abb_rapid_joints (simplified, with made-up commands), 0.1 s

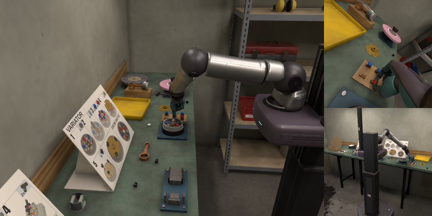R joints -6 80 -52 90 50 19 37, 485 -349 36, 0 -1 -100, 0 -100 1, 2, tips 15 33 124, 16 57 125, 6 44 71, -10 40 62, -21 39 56. Torso joints 838. Base. Camera 443 925 709, 8 -89 -44, -100 -9 0
MoveAbsJ [-6.1,80.1,-52.4,90.0,50.0,18.6,37.4], v10, fine, tool0;
g_MoveTo 2.1;
Set_thumb [14.9,33.4,123.9];
Set_index [16.1,57.3,125.3];
Set_middle [6.2,43.7,70.6];
Set_ring [-9.6,40.1,62.3];
Set_little [-20.9,39.3,56.5];
Set_torso [837.8];
Set_base [0.0,0.0,0.0];

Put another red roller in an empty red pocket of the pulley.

MoveAbsJ [-6.0,75.8,-51.8,92.5,49.0,17.5,34.0], v200, fine, tool0;
g_MoveTo 0.3;
Set_thumb [15.9,44.2,120.4];
Set_index [17.6,47.2,121.9];
Set_middle [6.2,43.7,67.6];
Set_ring [-9.7,40.1,59.5];
Set_little [-20.9,39.3,54.9];
